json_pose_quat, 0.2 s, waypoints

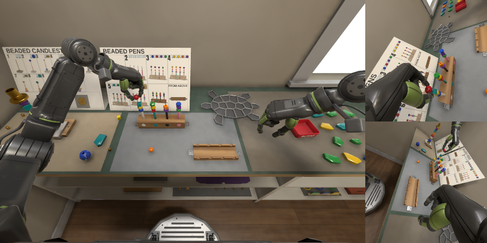R 381 -280 173, -1 0 -100, 35 94 0, 16, tips 15 25 124, 15 69 125, 7 43 74, -10 40 66, -21 39 59. L 543 181 189, 0 1 -100, -62 78 0, 8, tips 15 -30 124, 16 -61 125, 7 -44 64, -10 -41 58, -22 -41 52. Base. Head 0 50. Camera 99 -1 564, 64 0 -77, 0 -100 0
{"right": {"position": [0.381, -0.280, 0.173], "rotation": [0.007, -0.175, -0.984, 0.000], "gripper": 0.016, "thumb": [0.015, 0.025, 0.124], "index": [0.015, 0.069, 0.125], "middle": [0.007, 0.043, 0.074], "ring": [-0.010, 0.040, 0.066], "little": [-0.021, 0.039, 0.059]}, "left": {"position": [0.543, 0.181, 0.189], "rotation": [0.002, -0.330, 0.944, 0.002], "gripper": 0.008, "thumb": [0.015, -0.030, 0.124], "index": [0.016, -0.061, 0.125], "middle": [0.007, -0.044, 0.064], "ring": [-0.010, -0.041, 0.058], "little": [-0.022, -0.041, 0.052]}, "base": [0.000, 0.000, 0.000], "head": [0.001, 0.874]}

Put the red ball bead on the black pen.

{"right": {"rotation": [0.005, -0.177, -0.984, -0.001], "gripper": 0.017, "thumb": [0.015, 0.025, 0.125], "index": [0.015, 0.069, 0.126], "ring": [-0.010, 0.041, 0.066], "little": [-0.021, 0.039, 0.058]}, "left": {"position": [0.551, 0.087, 0.183], "rotation": [0.003, -0.271, 0.963, 0.001], "gripper": 0.000, "thumb": [0.015, -0.037, 0.123], "index": [0.017, -0.055, 0.124], "little": [-0.021, -0.040, 0.053]}}
